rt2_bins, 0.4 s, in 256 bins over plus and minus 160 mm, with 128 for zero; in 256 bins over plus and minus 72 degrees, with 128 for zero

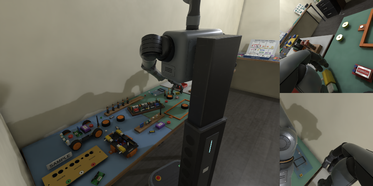R 492 -322 270, -1 0 -100, 85 53 -1, 27, tips 17 25 123, 25 69 125, 6 69 125, -13 40 67. L 426 -276 25, 13 -2 -99, 28 96 2, 77, tips 17 0 124, 28 -93 125, 6 -94 125, -13 -41 66. Base. Camera -551 635 632, 80 -43 -42, -49 -87 -4

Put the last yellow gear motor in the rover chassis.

0 128 128 128 128 128 128 184 128 128 128 128 128 128 128 128 128 128 128 128 128 129 128 128 128 128 69 128 124 128 128 131 128 128 133 128 128 128 128 128 128 128
